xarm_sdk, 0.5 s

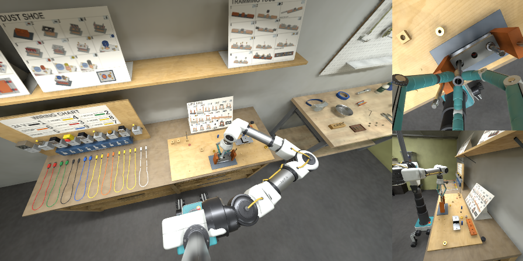R 377 -280 175, 0 6 -100, -87 -49 -3, 13, tips 0 -12 198, 11 7 199, -11 7 199. Base. Camera 49 -25 1085, 53 -11 -84, -21 -98 0
arm.set_servo_cartesian([377.2, -280.2, 174.6, -178.1, 2.8, -60.5])
arm.set_gripper_position(62)
arm.move_thumb(0.0, -12.1, 198.2)
arm.move_index(11.4, 6.8, 198.6)
arm.move_middle(-11.0, 7.1, 198.6)
base.move(0.0, 0.0, 0.0)

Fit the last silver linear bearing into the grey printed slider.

arm.set_servo_cartesian([376.8, -280.0, 107.5, -178.1, 2.8, -60.5])
arm.set_gripper_position(0)
arm.move_thumb(0.0, -1.5, 195.0)
arm.move_index(-4.9, -3.1, 191.8)
arm.move_middle(5.8, -1.4, 191.6)
base.move(0.1, 0.0, 0.0)
